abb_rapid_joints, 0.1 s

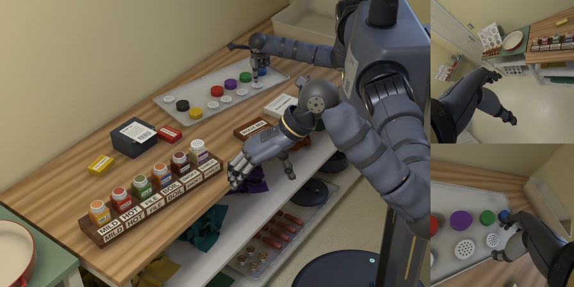R joints -9 38 23 94 2 -91 77, 349 -633 66, 0 1 -100, -9 -100 -1, 61, tips 15 8 125, 23 84 125, 6 85 125, -10 40 66, -22 39 60. L joints -21 80 65 121 89 -98 22, 374 440 464, 0 0 -100, -100 0 0, 96, tips 15 12 123, 21 -106 124, 4 -106 125, -13 -107 122, -28 -104 102. Torso joints 808. Base. Camera 409 1328 1238, 5 -79 -61, -100 -1 -6
T_ROB_R: MoveAbsJ [-8.7,37.6,23.0,93.8,2.4,-90.7,76.8], vmax, fine, tool0;
T_ROB_R: g_MoveTo 61.3;
T_ROB_R: Set_thumb [15.0,8.3,124.5];
T_ROB_R: Set_index [23.5,84.5,125.2];
T_ROB_R: Set_middle [6.0,84.7,125.3];
T_ROB_R: Set_ring [-9.7,40.1,66.0];
T_ROB_R: Set_little [-21.5,39.1,59.8];
T_ROB_L: MoveAbsJ [-21.2,79.7,65.1,121.3,88.8,-98.3,22.2], vmax, fine, tool0;
T_ROB_L: g_MoveTo 96.0;
T_ROB_L: Set_thumb [15.0,12.0,123.1];
T_ROB_L: Set_index [21.1,-105.7,124.2];
T_ROB_L: Set_middle [4.0,-106.2,125.3];
T_ROB_L: Set_ring [-12.5,-106.9,121.5];
T_ROB_L: Set_little [-28.1,-104.4,102.2];
Set_torso [808.0];
Set_base [0.0,0.0,0.0];

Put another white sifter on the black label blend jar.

T_ROB_R: MoveAbsJ [-8.4,36.9,22.2,90.9,1.0,-88.2,77.7], vmax, fine, tool0;
T_ROB_R: g_MoveTo 61.4;
T_ROB_R: Set_thumb [15.2,7.5,124.5];
T_ROB_R: Set_index [23.5,84.6,125.2];
T_ROB_R: Set_ring [-9.8,40.2,65.8];
T_ROB_R: Set_little [-21.1,39.2,59.1];
T_ROB_L: MoveAbsJ [-21.2,79.7,65.1,121.4,88.8,-98.3,22.2], vmax, fine, tool0;
